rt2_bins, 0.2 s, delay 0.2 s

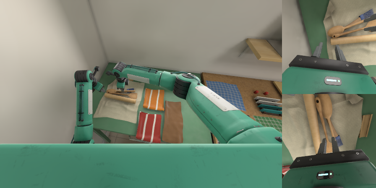R 625 136 857, 9 6 -99, 99 -12 8, 18. L 599 290 887, 32 -7 -94, -49 -86 -11, 44. Base. Head 0 55. Camera 128 1 1506, 57 0 -82, 0 -100 0

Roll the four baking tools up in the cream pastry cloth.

0 136 117 132 125 123 125 213 140 124 128 136 128 104 153 128 128 128 128 128
